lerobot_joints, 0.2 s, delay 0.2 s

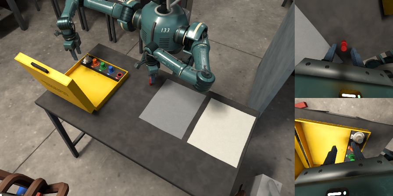R joints 131 71 -119 107 -71 93 -78, 405 -350 123, -1 9 -100, -93 -37 -3, 46. L joints 93 31 -83 131 98 -95 56, 289 76 63, 0 1 -100, -70 -71 -1, 46. Torso joints 250. Base. Camera 1059 506 1046, -52 -31 -80, -51 86 0
{"right_j1.pos": 130.6, "right_j2.pos": 70.6, "right_j3.pos": -118.9, "right_j4.pos": 106.5, "right_j5.pos": -70.6, "right_j6.pos": 93.3, "right_j7.pos": -78.4, "right_grip.pos": 42, "left_j1.pos": 93.5, "left_j2.pos": 30.7, "left_j3.pos": -83.0, "left_j4.pos": 131.0, "left_j5.pos": 98.3, "left_j6.pos": -95.3, "left_j7.pos": 56.0, "left_grip.pos": 42, "t1.pos": 249.7, "forward.pos": 0.0, "left.pos": 0.0, "turn_left.pos": 0.0}

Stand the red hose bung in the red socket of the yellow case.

{"right_j1.pos": 130.6, "right_j2.pos": 70.7, "right_j3.pos": -119.0, "right_j4.pos": 106.5, "right_j5.pos": -70.6, "right_j6.pos": 93.3, "right_j7.pos": -78.4, "right_grip.pos": 42, "left_j1.pos": 91.9, "left_j2.pos": 30.8, "left_j3.pos": -84.6, "left_j4.pos": 131.4, "left_j5.pos": 95.8, "left_j6.pos": -94.3, "left_j7.pos": 56.1, "left_grip.pos": 2, "t1.pos": 249.7, "forward.pos": 0.0, "left.pos": 0.0, "turn_left.pos": 0.0}
